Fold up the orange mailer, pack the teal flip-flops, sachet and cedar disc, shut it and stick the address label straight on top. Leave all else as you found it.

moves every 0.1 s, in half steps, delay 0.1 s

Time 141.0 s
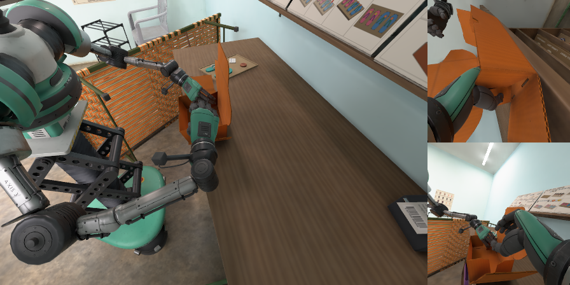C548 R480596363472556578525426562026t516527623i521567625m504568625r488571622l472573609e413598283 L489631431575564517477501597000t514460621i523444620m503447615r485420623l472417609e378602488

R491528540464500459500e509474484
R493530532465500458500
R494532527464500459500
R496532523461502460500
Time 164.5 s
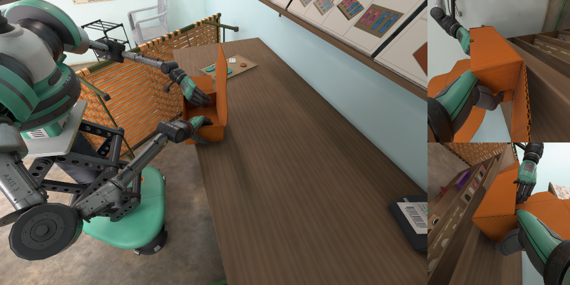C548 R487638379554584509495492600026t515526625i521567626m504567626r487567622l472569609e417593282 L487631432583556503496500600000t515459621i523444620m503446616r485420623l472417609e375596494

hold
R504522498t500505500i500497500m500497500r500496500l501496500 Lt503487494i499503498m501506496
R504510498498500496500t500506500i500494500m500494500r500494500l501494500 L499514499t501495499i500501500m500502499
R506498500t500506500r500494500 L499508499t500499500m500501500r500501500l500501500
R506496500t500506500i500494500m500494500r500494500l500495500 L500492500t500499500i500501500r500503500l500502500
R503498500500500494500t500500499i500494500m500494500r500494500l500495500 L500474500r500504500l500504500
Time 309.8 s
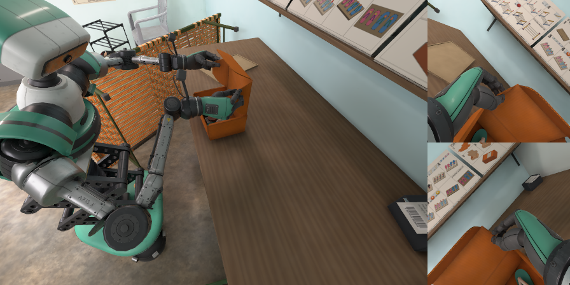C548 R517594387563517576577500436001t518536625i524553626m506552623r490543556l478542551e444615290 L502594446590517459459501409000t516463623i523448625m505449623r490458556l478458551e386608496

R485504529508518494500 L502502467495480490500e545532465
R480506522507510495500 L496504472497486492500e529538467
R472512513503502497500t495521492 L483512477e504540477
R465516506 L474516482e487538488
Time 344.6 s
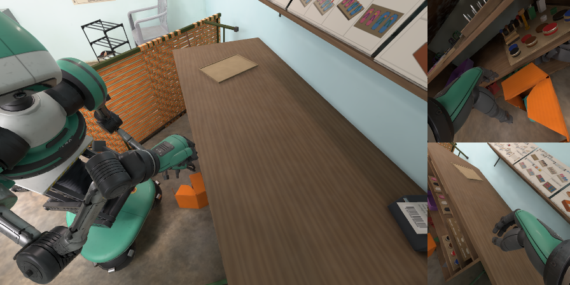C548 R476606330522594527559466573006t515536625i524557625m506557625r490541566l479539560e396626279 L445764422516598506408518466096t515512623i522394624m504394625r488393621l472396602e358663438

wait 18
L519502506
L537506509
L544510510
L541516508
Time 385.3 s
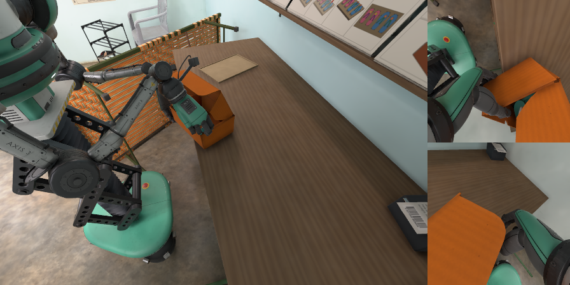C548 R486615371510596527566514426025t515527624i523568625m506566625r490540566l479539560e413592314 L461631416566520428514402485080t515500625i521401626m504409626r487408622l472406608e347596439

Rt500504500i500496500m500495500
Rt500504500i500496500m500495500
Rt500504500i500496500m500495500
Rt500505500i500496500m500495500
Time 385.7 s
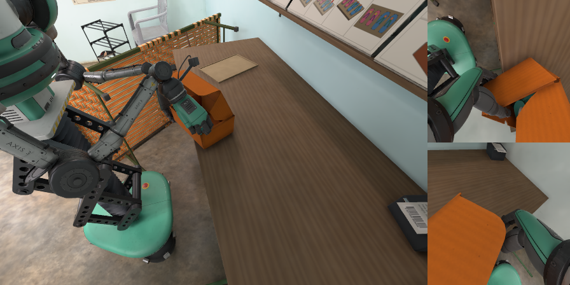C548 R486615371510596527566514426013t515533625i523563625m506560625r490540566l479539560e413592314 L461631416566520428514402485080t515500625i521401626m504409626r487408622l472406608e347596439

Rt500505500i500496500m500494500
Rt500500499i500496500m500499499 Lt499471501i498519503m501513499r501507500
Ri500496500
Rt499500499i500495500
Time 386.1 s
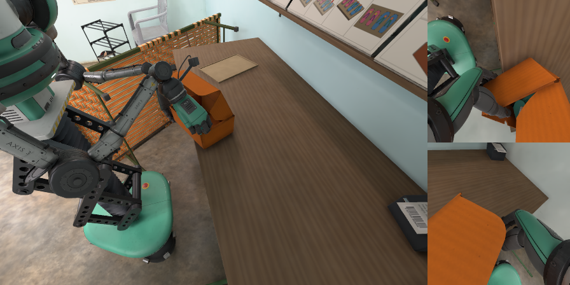C548 R486615371510596527566514426007t516535625i524558625m507557626r490540566l479539560e413592314 L461631416566520428514402485080t515500625i520401626m504409627r487408622l472406608e347596439

Rt500506499i500500499m500497499
Rt501511498i499499499m499494499r500500498l500500498
Rt501515496i499498499m499493498r500500497l501500497
R499498501t501512496i499495498r500500497
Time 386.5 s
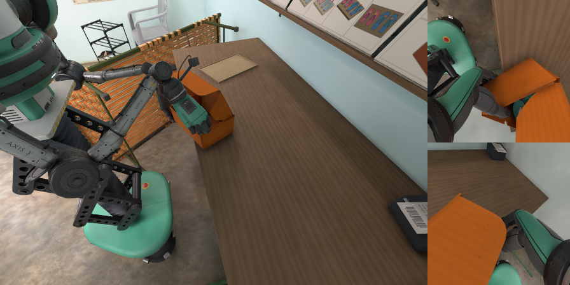C548 R486615371510596527566514426006t515536624i524557625m506556626r490540565l479539559e413592314 L461631416566520428514402485081t514500625i520400626m504409627r487408622l472406608e347596439

R493488505499500499500i499494498m500493496r500500497l501501497
R486476509m500492496r500500497
R481474515500500500500t499510497i499496499r500500497l500500498
R481478521504498501500r500500497l500500498
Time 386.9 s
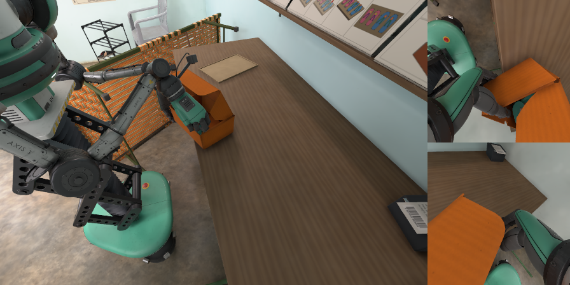C548 R485612372510596526566513426003t517538624i523555625m506555625r490540561l479540555e413592315 L461631416566520428514402485081t514500625i520400626m504409627r487408622l472406608e347596439

R486490525512496505500
R490500526517492508500t499512496m500495498r500501497l500501498e496502502
R494506524522492506500e499500489
R498512523523492507500e503498479
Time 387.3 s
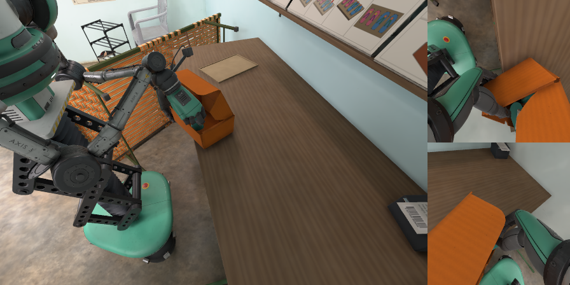C548 R481610377507594534568520430002t517537624i523555625m506554625r490540558l479540553e412593317 L461631416566520428513402485081t514500625i520400626m504409627r487408622l472406608e347596439

R500516524523490507500t498511496r499501499l500501499e507496477
R501518525523490507500e507496477
R501518525522492506500e502498486
R503518524517494505500r500502499l500500499e502498489
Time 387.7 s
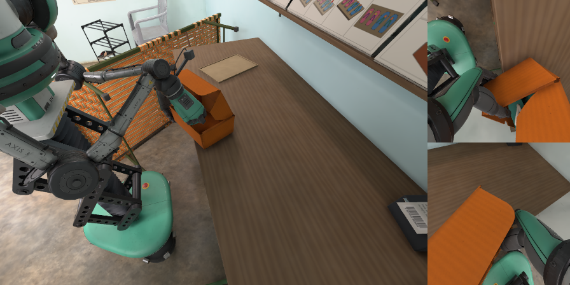C548 R481613383499587549571535439002t517538624i523555625m507555625r490542557l478541552e413592313 L461631416566520428514402485081t514500625i520400626m504409627r487408622l472406608e347596439

R501512514510496504500e502498491
hold
hold
R502508510507498501500
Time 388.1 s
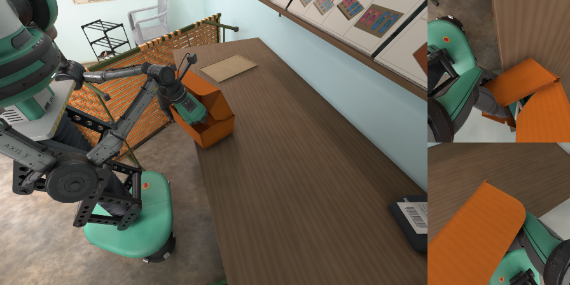C548 R481615387495583556572542444002t516538624i523555625m507555625r490543556l478542551e413592311 L461631416566520428514402485081t514500625i520400626m504409627r487408622l472406608e347596439

R504518522513496504500 Lt499471501i500521503m501512498r500506500
R506522527513494504500
R506522527511494502500e508496500
R506522527510496504500e516492491 Li499518503r501507500
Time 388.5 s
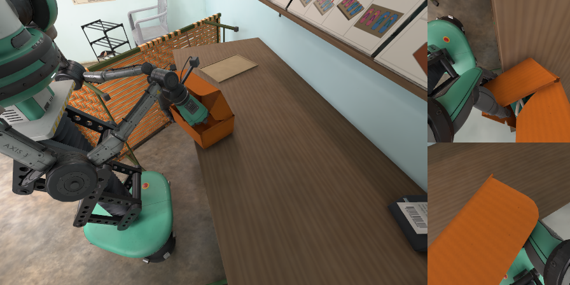C548 R482618391492578562572547449002t516538624i523555625m507555625r490543556l478542551e413592312 L461631416566520428514402485080t514500626i520402626m504409627r487407622l472406608e347596439

R506522524510498504500e513494498
R506520524510496504500
R505518521511496502500t497511496i500497499m499494497 Li499521503
R505510512507498501500
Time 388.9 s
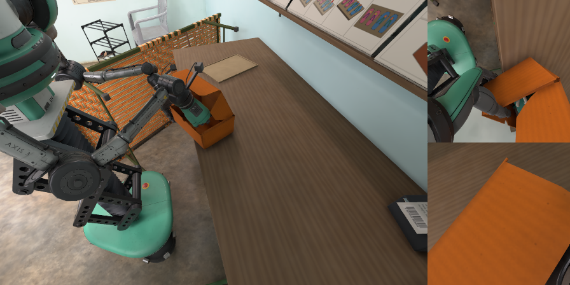C548 R483623397488573567572553455002t516538624i523555625m507555625r490543556l478542551e415591312 L461631416566520428514402485081t514500626i520400626m504408626r487407622l472406608e347596439

hold
hold
R499500499
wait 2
Rt499505498i500499499m500496498
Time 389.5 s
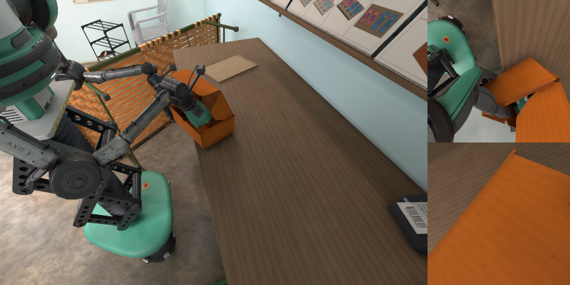C548 R484624398487571569572554457002t516538624i523554625m506555625r490543556l478542551e415591313 L461631416566520428514402485080t514500626i520402626m504408626r487407622l472406608e347596439

Rt500499500i500499500m500499500
Ri500501500m500501500
Rt500499500i500502500m500502500
Rt500499500i500503500m500503500
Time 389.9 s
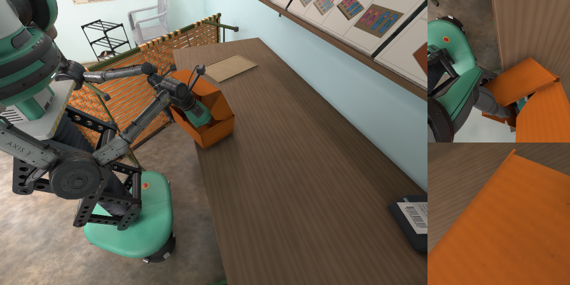C548 R484625398487571569572554457004t516536624i524554625m506556626r490543556l478542551e415591313 L461631416566520428514402485080t514500626i520402626m504408626r487407622l472406608e347596439

Rt500497500i500504500m500503500
Rt499492500i500509501m500509500r500498504l500499503
Rt499491500i500509501r500499503
Ri500507501r500498507l501498506
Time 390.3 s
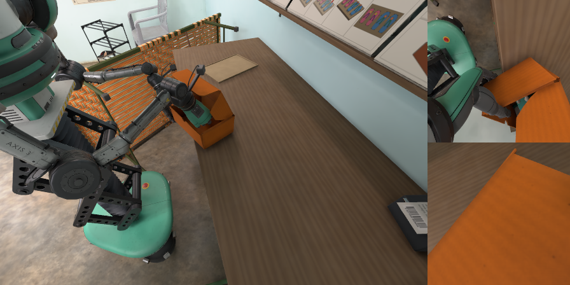C548 R484625398487571569572554457013t516533624i524560625m506561626r490543557l478541551e415591313 L461631416566520428514402485080t514500626i520402626m504408626r487407622l472406608e347596439

Rr500500504
Rr500500504l500500503
Rr500500502l500500502
Rr500500502
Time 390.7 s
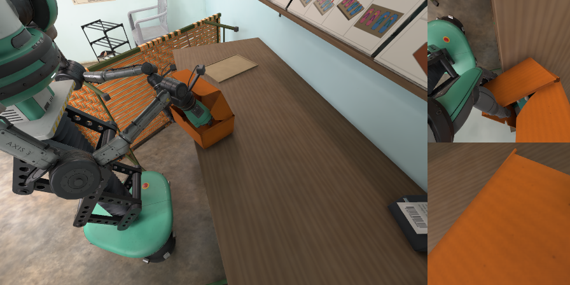C548 R484625398487571569572554457025t515527624i524567626m506567626r490541563l478540557e415591313 L461631416566520428513402485080t514500626i520402626m504408626r487407622l472406608e347596439

hold
Rr500499501l501500501
Rr500499501
hold
R498494496497500500500
R496486486494502497500r500500501
R493474472488506495500
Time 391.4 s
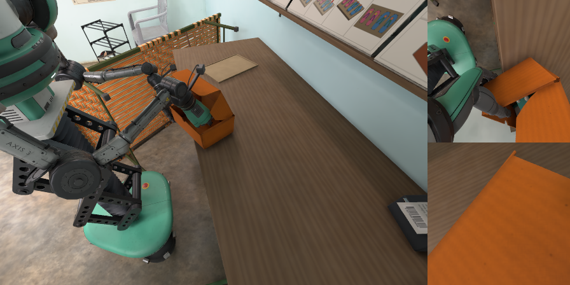C548 R483624397488572568572554456026t515526624i524567626m506567626r490540565l479539559e415591313 L461631416566520428514402485080t514500626i520402626m504408626r487407622l472406608e347596439

R488464460483508495500
R487456451477508493500
R490456448473510492500
R493458448466514491500
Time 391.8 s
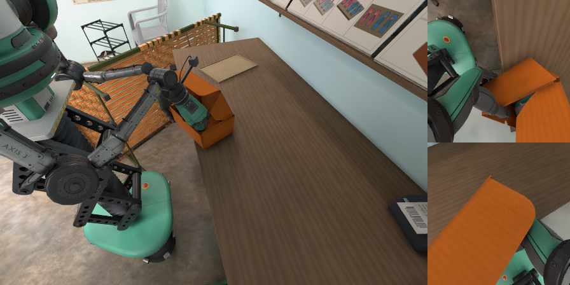C548 R481616388495582558572543445026t515526624i524567626m506567626r490540566l479539559e415591309 L461631416566520428513402485080t514500626i520402626m504408626r487407622l472406608e347596439

R496462448460516488500
R499470462466512491500
R499486483481506494500
hold
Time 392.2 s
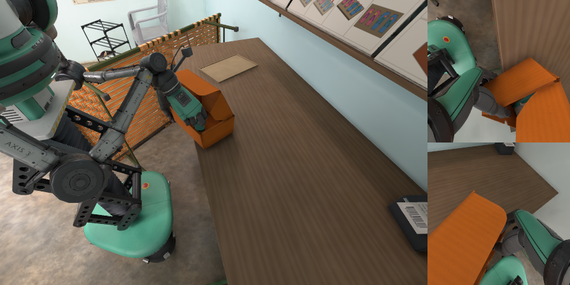C548 R481609378506593536569523431026t515526624i524567626m506567626r490540566l479539559e419588309 L461631416566520428514402485080t514500626i520402626m504408626r487407622l472406608e347596439

hold
R500498500
R496498502497488497500t500495500i500506500m500505500e506496487
R487498502494468492500t500490500i500511500m500511500
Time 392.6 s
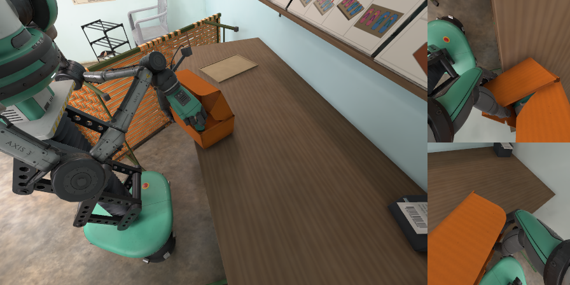C548 R481609378507593535569521431026t515526624i524567626m506567626r490540566l479539559e420588309 L461631416566520428514402485080t514500626i520402626m504408626r487407622l472406608e347596439

R483498501492456488500t500485500i500515500m500515500
R480498501491450486500t500483500i500517500m500517500
R480498501491450486500t500483500i500516500m500516500
R480498501491450486500e503480446
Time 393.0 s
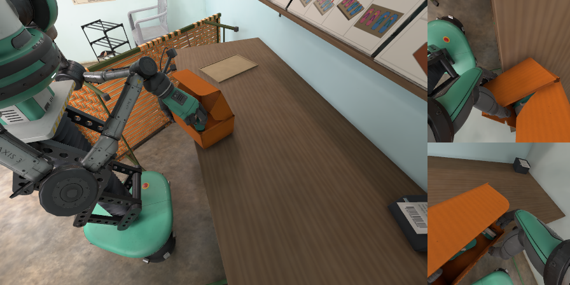C548 R478609378504595531590510457062t515509625i524586626m506586626r490540566l479539559e420587301 L461631416566520428514402485080t514500626i520402626m504408626r487407622l472406608e347596439

R483496501491450486500
R485496502491450486500
R486498504491450484500
R487496502491452484500
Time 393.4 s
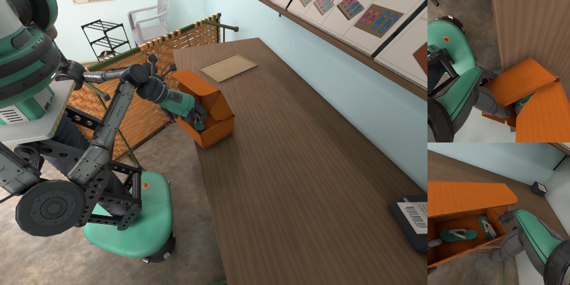C548 R474609378504597525600498493078t515500624i524593626m506593626r490540566l479539559e421582290 L461631416566520428514402485080t514500626i520402626m504408626r487407622l472406608e347596439

R489496501489452485500
R490496502488452484500
R493496502489452482500
R492496500489452482500
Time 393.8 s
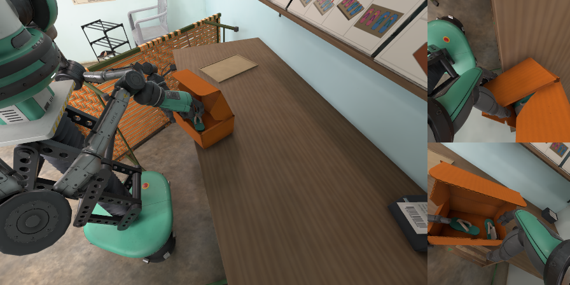C548 R472608378508598518595487530078t515500624i524593626m506593626r490540566l479539559e421577281 L461631416566520428514402485080t514500626i520402626m504408626r487407622l472406608e347596439

R492496500489452482500e512464465
R493496502489452482500
R496496502492464488500
R497496500497482495500
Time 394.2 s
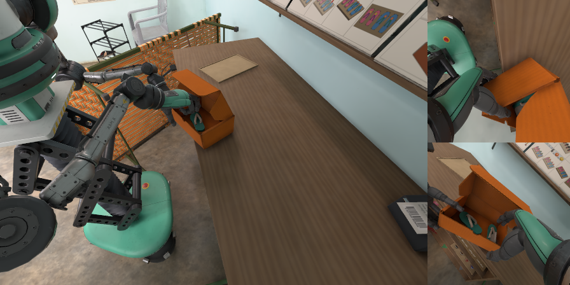C548 R471607378515598514576480562078t515500624i524593626m506593626r490540566l479539559e424570274 L461631416566520428514402485080t514500626i520402626m504408626r487407622l472406608e347596439

hold
hold
R500500500
R491502492
R475506480
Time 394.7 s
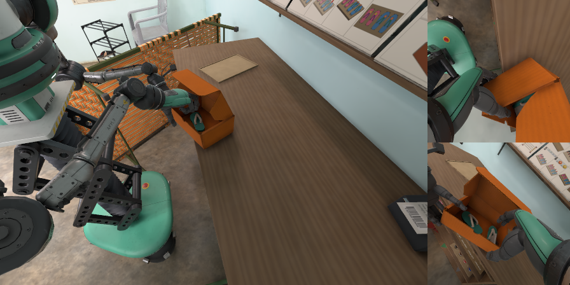C548 R471607378516598514573479565078t515500624i524593626m506593626r490540566l479539559e424568273 L461631416566520428514402485080t514500626i520402626m504408626r487407622l472406608e347596439

R473506479
R484502488
hold
hold
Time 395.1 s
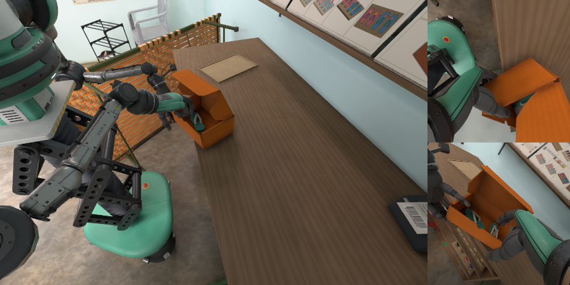C548 R466608375516598514573479565078t515500624i524593626m506593626r490540566l479539559e421567269 L461631416566520428513402485080t514500626i520402626m504408626r487407622l472406608e347596439

hold
R500500500
Rt510507500i497501501m498494500r500498494l500499495
Rt519522500i498517496m498486500
